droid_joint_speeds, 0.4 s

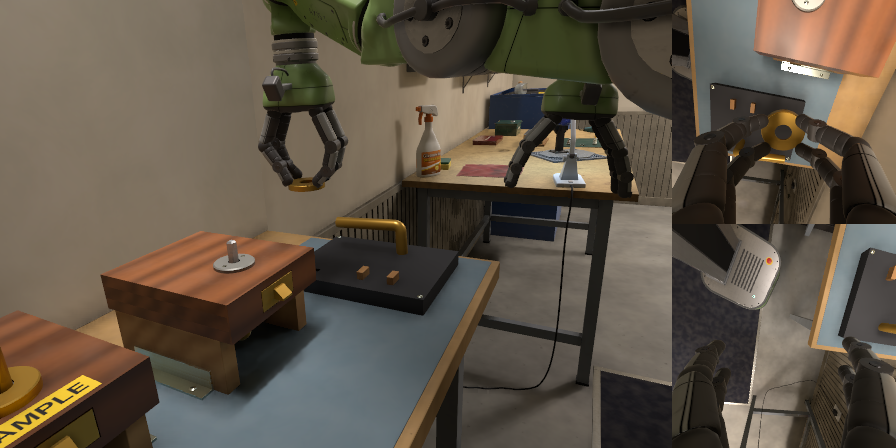R joints 5 -61 89 90 119 158 81, 344 -182 989, 3 12 -99, 88 47 8, 126, tips 18 -74 147, 18 74 147, -18 74 147, -18 -74 147. L joints -12 18 67 26 123 144 -19, 599 94 1025, 1 -1 -100, 90 45 0, 29, tips 20 20 145, 18 -25 146, -18 -23 146, -18 22 146. Torso joints 750. Base. Camera 112 502 1157, 69 -65 -31, -70 -71 -6

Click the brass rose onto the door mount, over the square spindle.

[0.00, 0.00, 0.00, 0.00, 0.00, 0.00, 0.00, 0.00, 0.000, 0.000, 0.000, 0.000, 0.000, 0.000, 0.000, 0.000, 0.000, 0.000, 0.000, 0.000, 0.43, -0.52, 0.54, 0.03, -0.09, 0.12, -0.52, 0.89, 0.000, 0.000, 0.000, 0.000, 0.000, 0.000, 0.000, 0.000, 0.000, 0.000, 0.000, 0.000, 0.000, 0.000, 0.000, 0.000]
